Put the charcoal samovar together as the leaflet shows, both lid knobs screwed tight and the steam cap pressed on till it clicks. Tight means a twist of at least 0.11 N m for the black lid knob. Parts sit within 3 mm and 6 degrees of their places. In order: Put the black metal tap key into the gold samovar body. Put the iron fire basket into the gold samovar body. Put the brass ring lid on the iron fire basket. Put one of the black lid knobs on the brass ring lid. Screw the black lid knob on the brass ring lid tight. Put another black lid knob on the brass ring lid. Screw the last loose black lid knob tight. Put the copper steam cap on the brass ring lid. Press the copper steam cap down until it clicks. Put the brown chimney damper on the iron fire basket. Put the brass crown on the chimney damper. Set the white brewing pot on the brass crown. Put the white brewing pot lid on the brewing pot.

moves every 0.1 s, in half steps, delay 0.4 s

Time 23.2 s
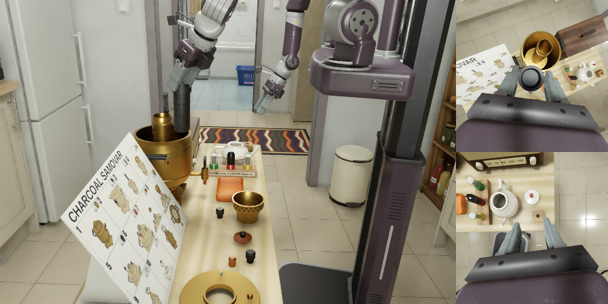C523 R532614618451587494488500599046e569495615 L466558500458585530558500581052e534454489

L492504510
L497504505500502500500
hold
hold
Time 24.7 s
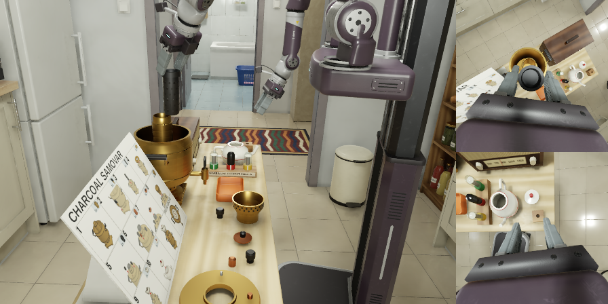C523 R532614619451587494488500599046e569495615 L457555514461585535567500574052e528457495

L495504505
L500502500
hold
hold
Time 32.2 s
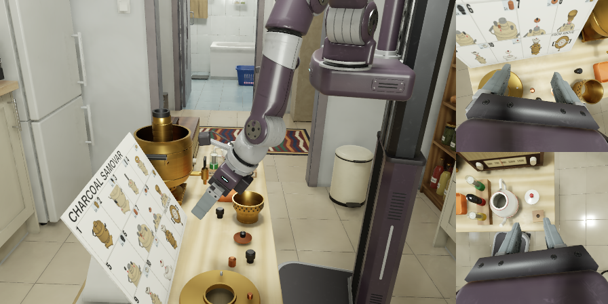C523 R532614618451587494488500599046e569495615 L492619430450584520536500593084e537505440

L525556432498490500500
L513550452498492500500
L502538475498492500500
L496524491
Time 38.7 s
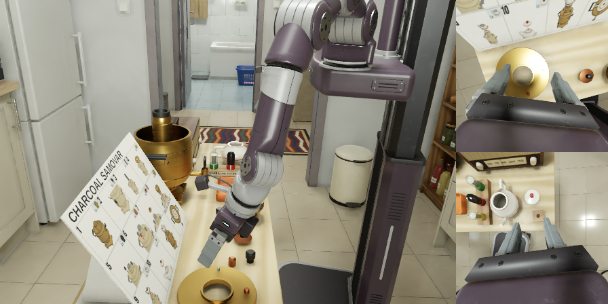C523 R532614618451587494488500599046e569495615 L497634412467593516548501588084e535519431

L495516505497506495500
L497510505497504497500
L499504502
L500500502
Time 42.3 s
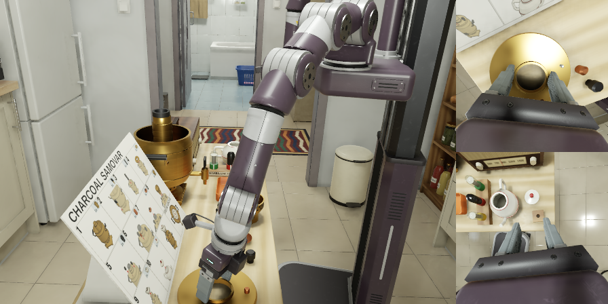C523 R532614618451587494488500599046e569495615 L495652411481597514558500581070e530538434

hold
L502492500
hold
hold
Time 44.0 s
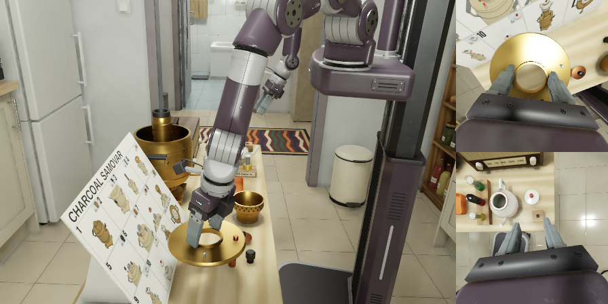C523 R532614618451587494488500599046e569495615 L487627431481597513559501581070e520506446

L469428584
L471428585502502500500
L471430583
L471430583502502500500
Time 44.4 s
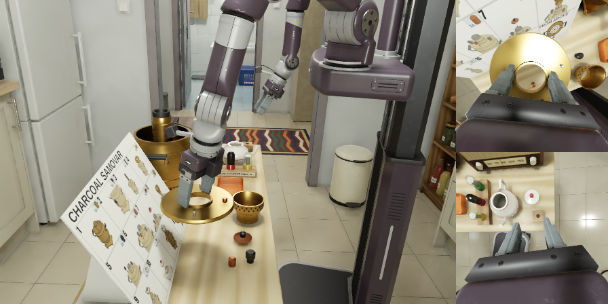C523 R532614618451587494488500599046e569495615 L480613448481597513559501580070e516491458

L471430583
L469430584500502500500
L468430582
L470428581
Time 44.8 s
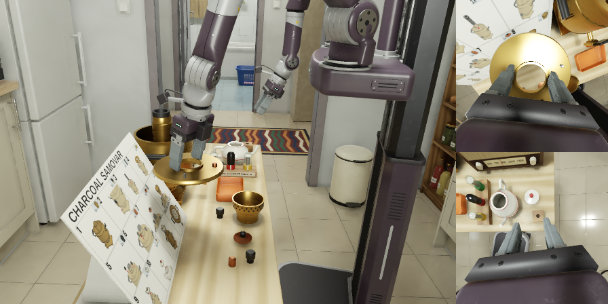C523 R532614618451587494488500599046e569495615 L474599466481597514560500580070e515479471

L470428581502502500500
L468430582
L467436586
L466448588500502502500
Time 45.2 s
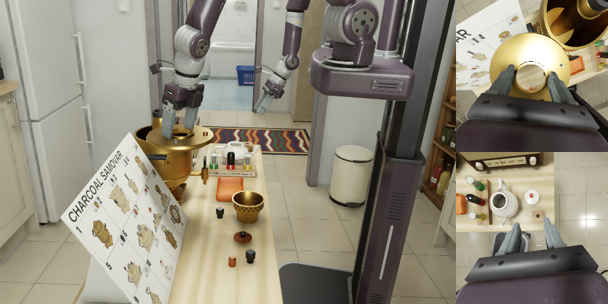C523 R532614619451587494488500599046e569495615 L467585483481597513561501580070e517469484

L464476591
L463506587
L468526572500502500500
L475532549
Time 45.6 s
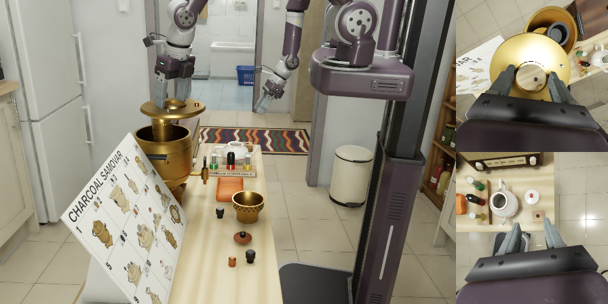C523 R532614619451587494488500599046e569495615 L460571501482597514561500579070e519463495

L484526528
L489518515
L495510505
L497504503
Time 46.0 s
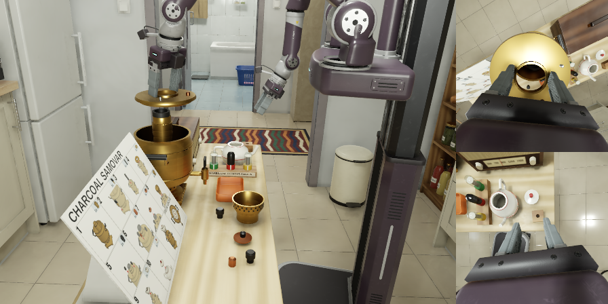C523 R532614619451587494488500599046e569495615 L452574518482597514562500578070e513470503

hold
hold
hold
hold
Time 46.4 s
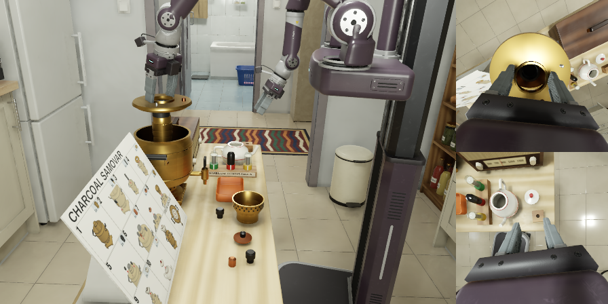C523 R532614619451587494488500599046e569495615 L450578521482597514562500578070e511473505

hold
hold
L505498497
hold
L503496497
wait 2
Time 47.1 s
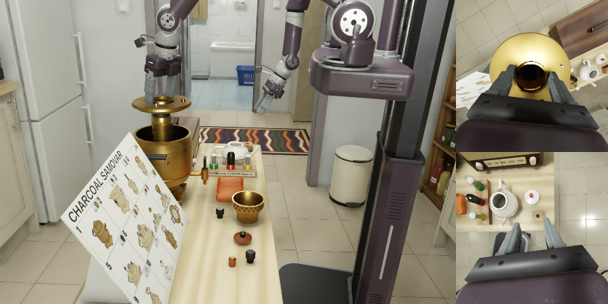C523 R532614619451587494488500599046e569495615 L450578521482597514562500578070e511473505

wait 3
L500500500
L498504500
L500506500
L502504500
L502502500
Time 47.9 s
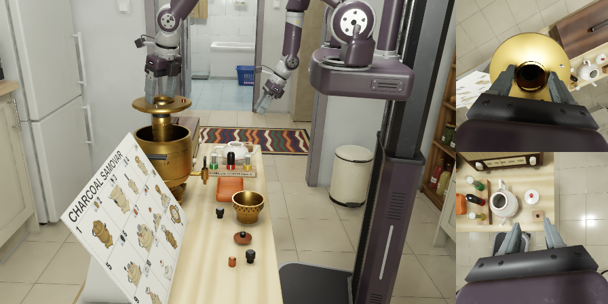C523 R532614619451587494488500599046e569495615 L450578521482597514562500578070e511473504

hold
hold
hold
L503498497
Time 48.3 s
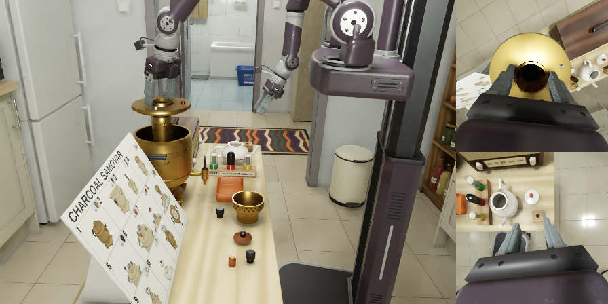C523 R532614619451587494488500599046e569495615 L449580521482597514562500578070e510475505

L501502498500502500500
L502504500
L502506500
L504506499
L504506499
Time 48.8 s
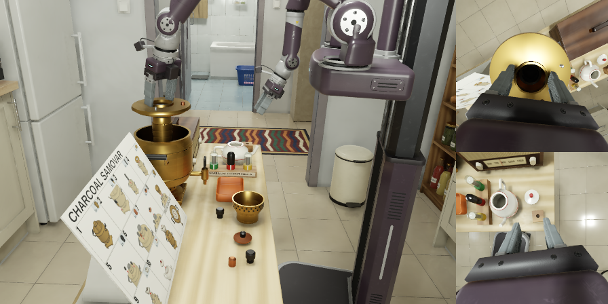C523 R532614619451587494488500599046e569495615 L449581521482597514563500578070e510475505

L502506500
L502506500
L501506498
L503506497
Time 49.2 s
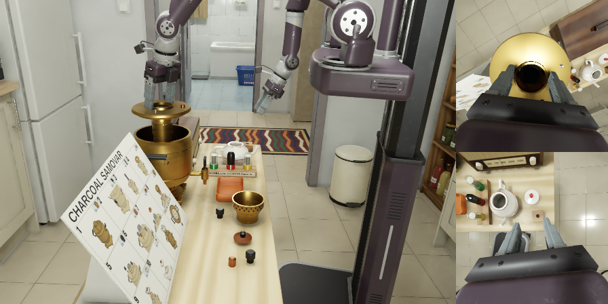C523 R532614619451587494488500599046e569495615 L449583521482597514563500578070e509476505

L504506499
L502506500
L502504500
hold
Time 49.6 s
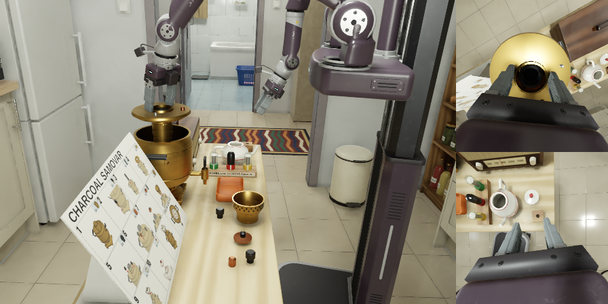C523 R532614619451587494488500599046e569495615 L449585521482597514563500578070e509478505

L502496500
hold
hold
L502500500
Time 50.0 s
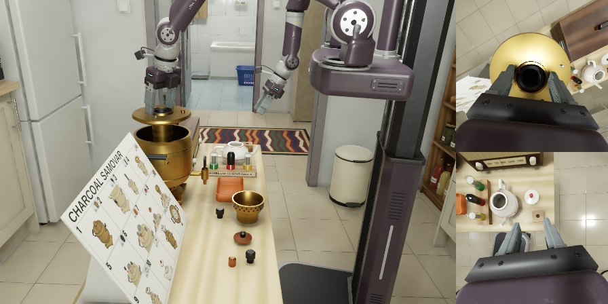C523 R532614619451587494488500599046e569495615 L449586521482597514563500578070e508479505

L502504500
L502506500
L502506500
hold
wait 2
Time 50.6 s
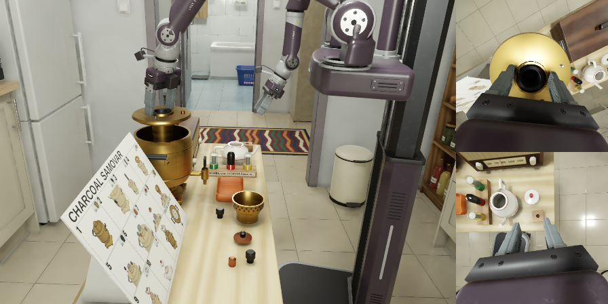C523 R532614619451587494488500599046e569495615 L449587521482597514563500578070e508480505

L504500499
L503504497502498500500
L501506498
L502506500
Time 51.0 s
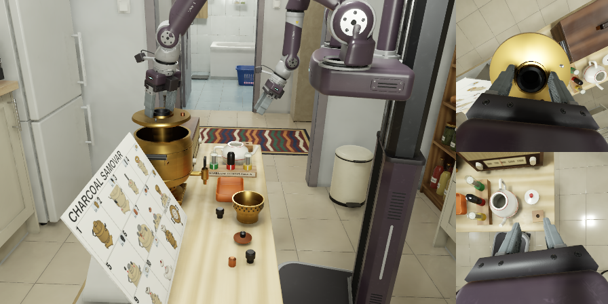C523 R532614619451587494488500599046e569495615 L449588521482597514563500578070e507480505

L502504500
L502504500
L502506500
L502506500
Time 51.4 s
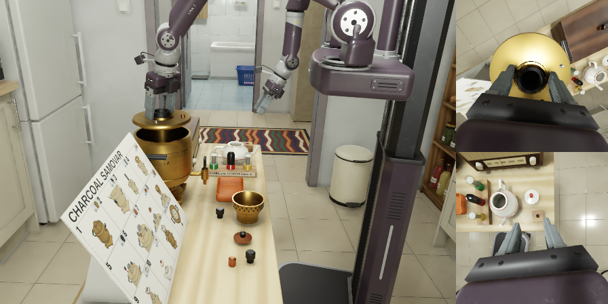C523 R532614619451587494488500599046e569495615 L449590521482597515562500578070e507482505

L502504500
hold
hold
hold
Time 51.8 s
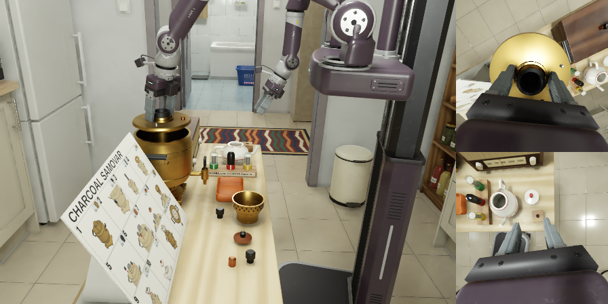C523 R532614619451587494488500599046e569495615 L449592521482597515562500578070e506483505

L504504499
L503512497
L501516498
L502514500
hold
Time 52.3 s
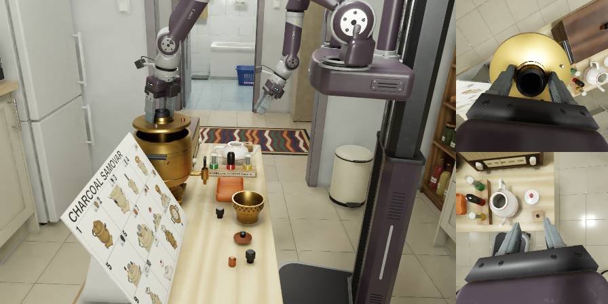C523 R532614619451587494488500599046e569495615 L449593521482597515562500578070e506484505

L504500499
hold
hold
hold
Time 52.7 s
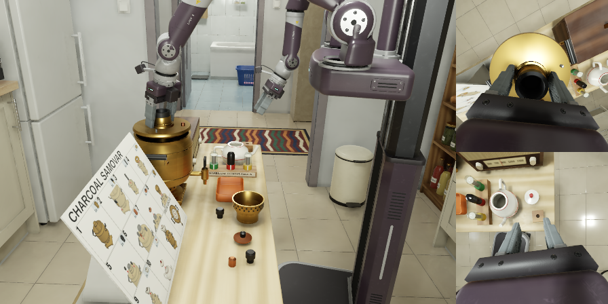C523 R532614619451587494488500599046e569495615 L449597521482597515562500578070e505486505

L500500500
L500504500498500500500
L502504500
L502504500
L502506500
L502506500
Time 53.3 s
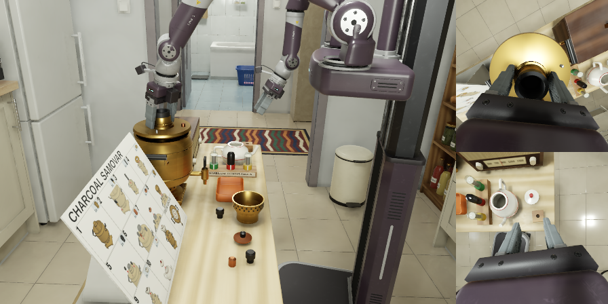C523 R532614619451587494488500599046e569495615 L449597521482597515562500578070e504487505

L504506499
L504504499
hold
L501498498
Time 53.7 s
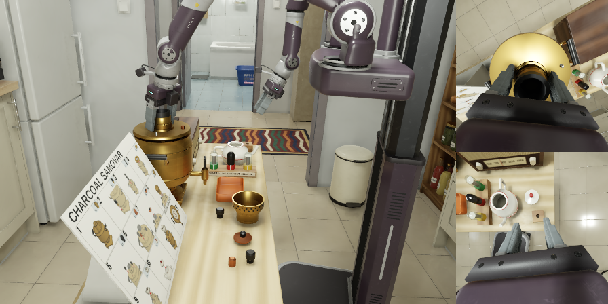C523 R532614619451587494488500599046e569495615 L449599521482597514562500578070e504488506

hold
hold
L502498500500500500510
hold
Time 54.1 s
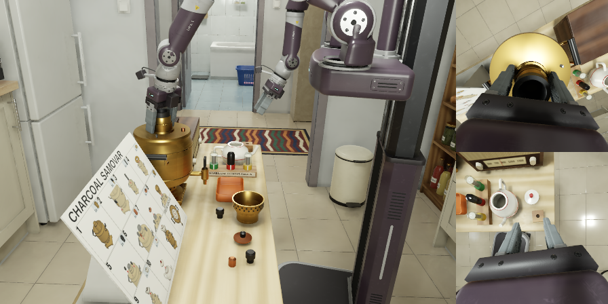C523 R532614619451587494488500599046e569495615 L449601521482597514562500578070e503489506

hold
hold
hold
hold
L502484500
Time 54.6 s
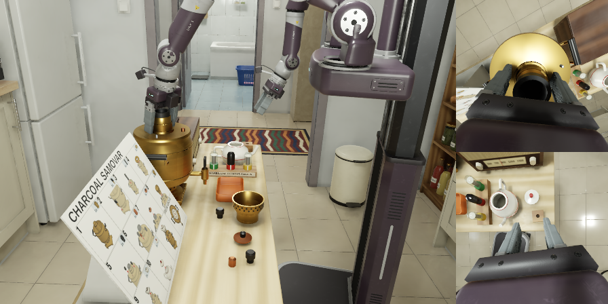C523 R532614619451587494488500599046e569495615 L449601521482597514562500578080e503489506

L502464500
L504432499
L507412496500500500466
L520422481497496495500
L534448463493494489500
L552494444490490484500
L565534429487486480500
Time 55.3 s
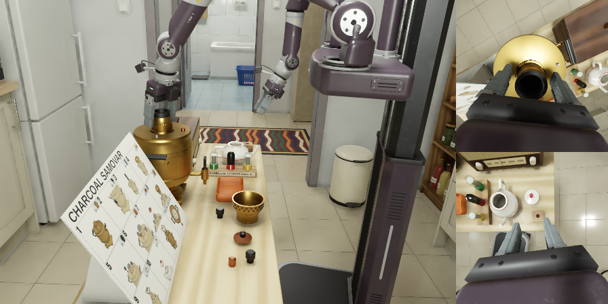C523 R532614619451587494488500599046e569495615 L449591521482597514562500578080e508480505

L573554421487484480500
L573556421490482484500
L573556421491482488500
L574556423494484491500
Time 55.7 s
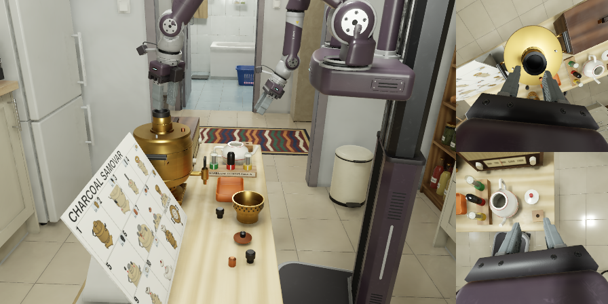C523 R532614619450587494488500599046e569495615 L458584512489599508558500582046e510475501

L572554425497484497500
L571554425498484499500
L569554426498484499500
L569554426500484500500
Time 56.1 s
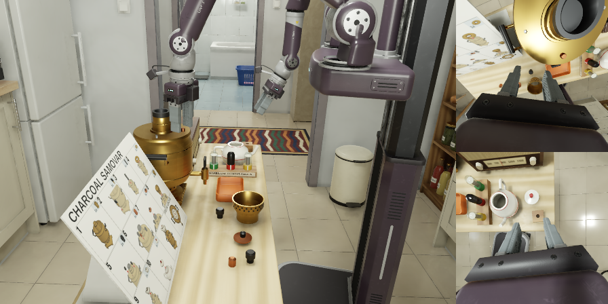C523 R532614619451587494488500599046e569495615 L472596496499600501547500588046e509478493

L568554424500484500500
L570554423498484500500
Re502500500 L571554425498484500500e502544421
L571556425500482500500e506548414
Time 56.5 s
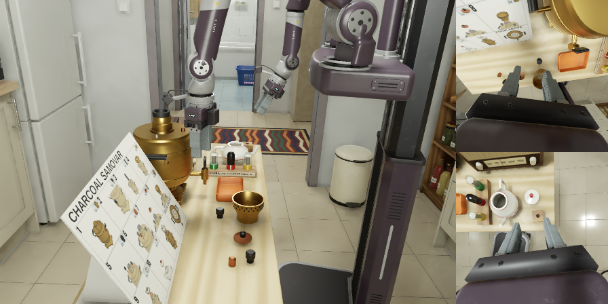C523 R532614619451587494488500599046e569495615 L487608480500600500536500593046e508484481

L567554426500484500500e518552413
L566554424498484500500e531554414
L564556425498482500500e537556415
L563558429498482500500
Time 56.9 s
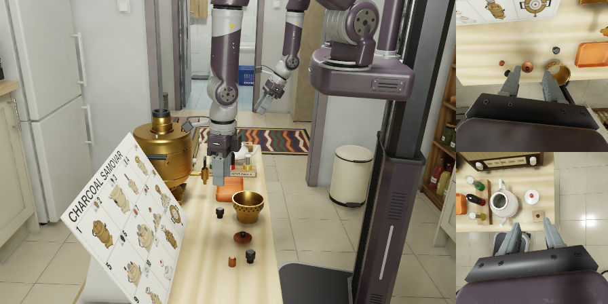C523 R532614619450587494488500599046e569495615 L501620464500600500525500597046e509493464

L548556441498486500500
L529550458498488500500
L510538475498490500500
L501526487498494500500
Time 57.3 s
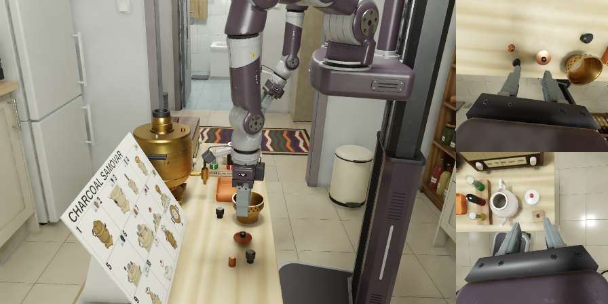C523 R532614618451587494488500599046e569495615 L515632448500600501512499599046e517505446

L497516497
L498508500498498500500
L498502500
L500500502500500500500
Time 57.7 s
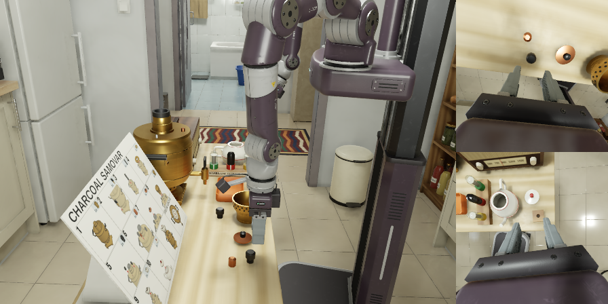C523 R532614618451587494488500599046e569495615 L520642440500600500504500600046e521514440

hold
hold
hold
hold
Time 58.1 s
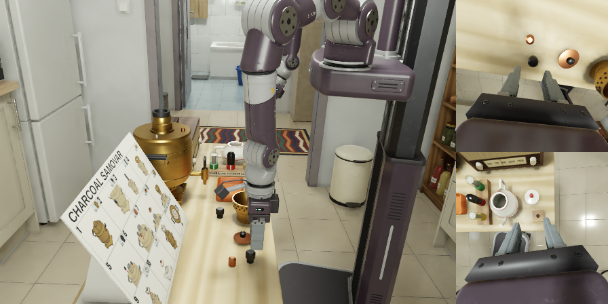C523 R532614618451587494488500599046e569495615 L520644440500600500503500600046e520515441

L500498502
hold
L500498502
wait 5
L494512501
L488528501
L487540499
L492544500
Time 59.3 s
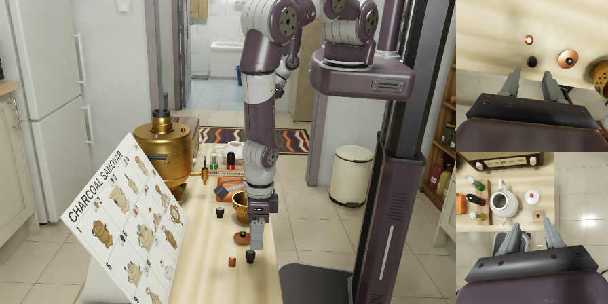C523 R532614618451587494488500599046e569495615 L519644440500600500503500600046e520515441

L496536501
L498522500
L500508500
hold
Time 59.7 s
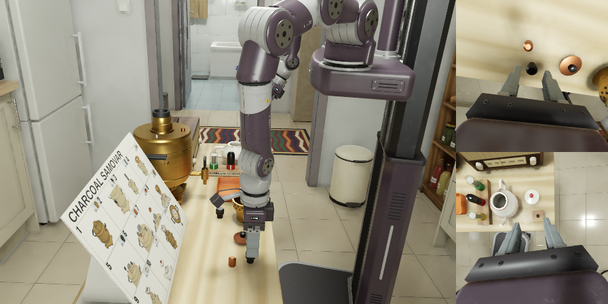C523 R532614618451587494488500599046e569495615 L517652440501600500503500600046e519523442

hold
L502498501500500500474
hold
hold
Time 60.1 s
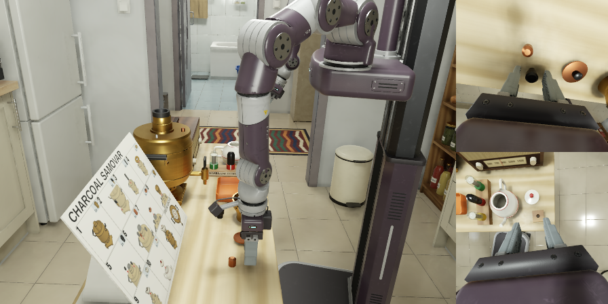C523 R532614618451587494488500599046e569495615 L517655440500600500503500600046e519527442

hold
hold
L502498500500500502496
hold
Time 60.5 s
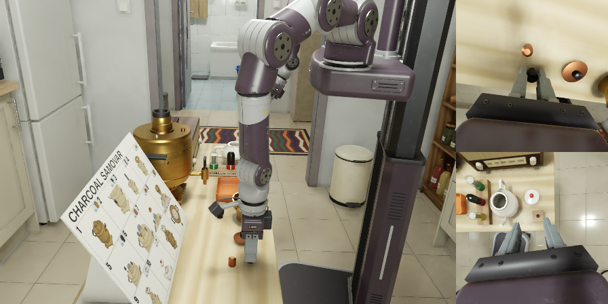C523 R532614618451587494488500599046e569495615 L517655440500600500503500600024e519527442

hold
hold
L500484502
L497470505
L480454521500504500500
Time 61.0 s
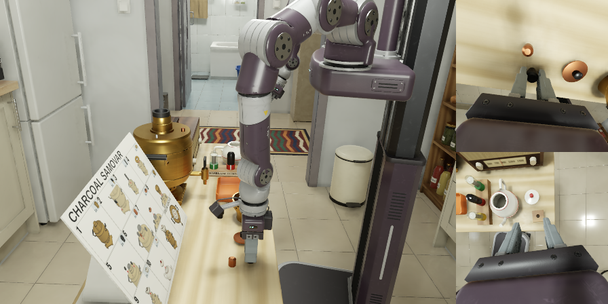C523 R532614618451587494488500599046e569495615 L517655440500600500503500600024e519527442

L462444540500510498500
L449436553500514498500
L442434559500514500500
L438434560502516500500
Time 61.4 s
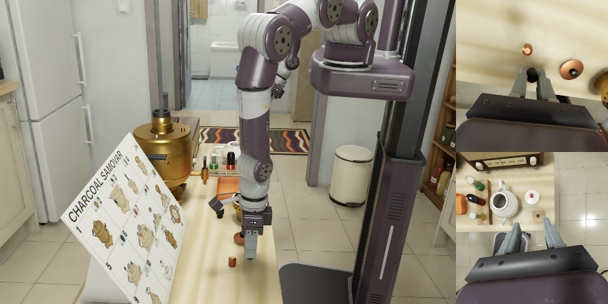C523 R532614618451587494488500599046e569495615 L514648443500600500505500600024e517521444

L439434562502516500500
L438434560500516500500
L438432558500516500500
L438434558500514500500
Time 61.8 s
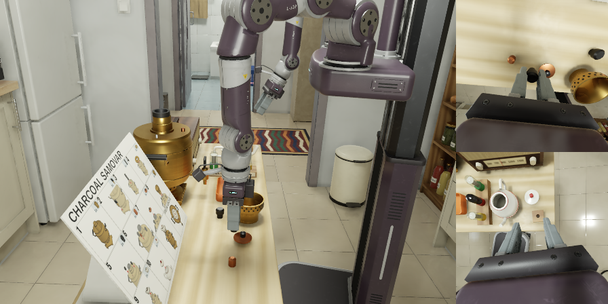C523 R532614619451587494488500599046e569495615 L503636454500600500515500599024e509508457

L439434562500514500500
L437434563500516500500
L436432561502516500500
L438434560502516500500
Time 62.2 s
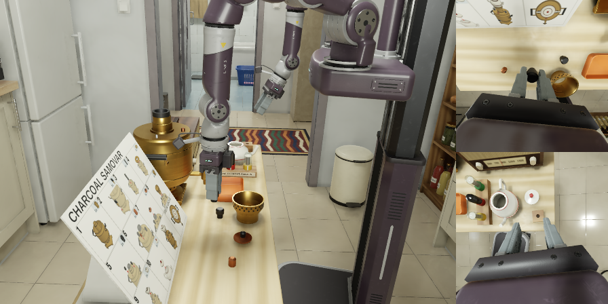C523 R532614618451587494488500599046e569495615 L490622466500600500525500597024e505496471

L438434560502516500500
L438434560500516500500
L438434560500516500500
L438434560500516500500
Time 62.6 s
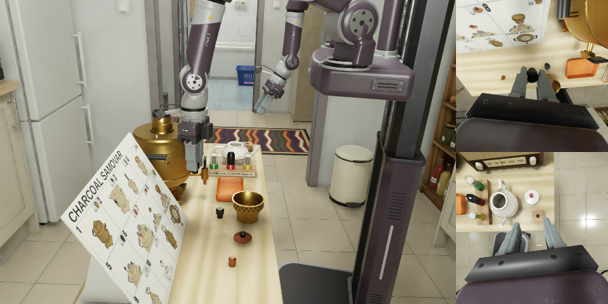C523 R532614619451587494488500599046e569495615 L476609479500600500536500593024e504486484

L442440557502514500500
L448454550502512500500
L458472539500510500500
L469490526500508502500
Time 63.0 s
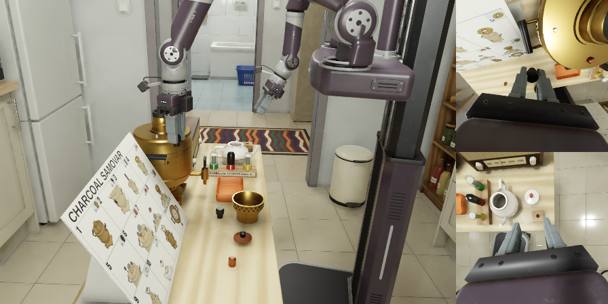C523 R532614619451587494488500599046e569495615 L463595492500600499547501588024e505481493

L481502515500506502500
L489504507
L495504503500502500500
hold
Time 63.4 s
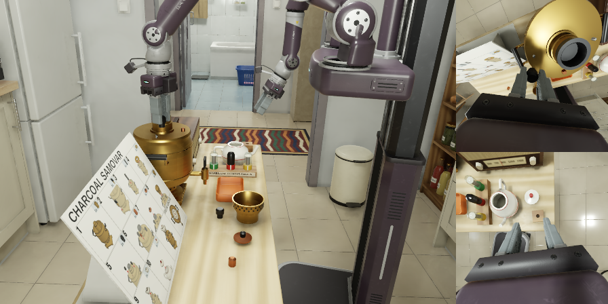C523 R532614619451587494488500599046e569495615 L453589502501600499554500584024e504483498

hold
hold
hold
hold
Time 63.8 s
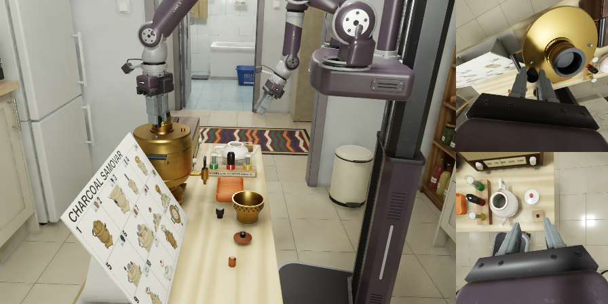C523 R532614619451587494488500599046e569495615 L451590502501600499556500583024e503485499

hold
L503500497
hold
hold
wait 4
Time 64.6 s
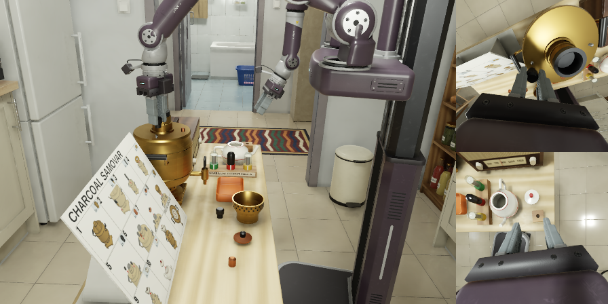C523 R532614619451587494488500599046e569495615 L451590502500600499555500583024e503485499

L497508503
L491518504
L493522504502500501500
L497518503
hold
L502500500
L502498500
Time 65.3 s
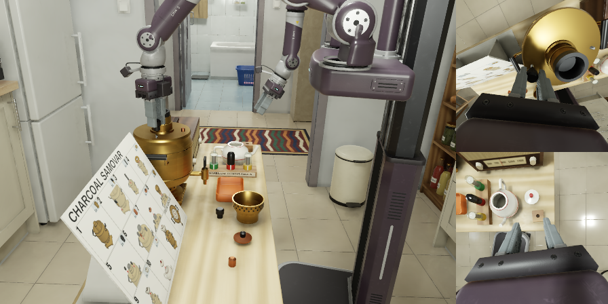C523 R532614619451587494488500599046e569495615 L450593503500600500555500583024e502488499

hold
hold
L502502500
L502506500
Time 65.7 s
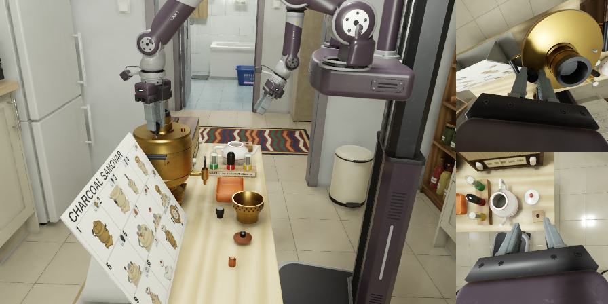C523 R532614619451587494488500599046e569495615 L450595503500600500555500583024e501489499

L502508500
L502508500498500500500
L502508500
L502508501500500500500
L502504500
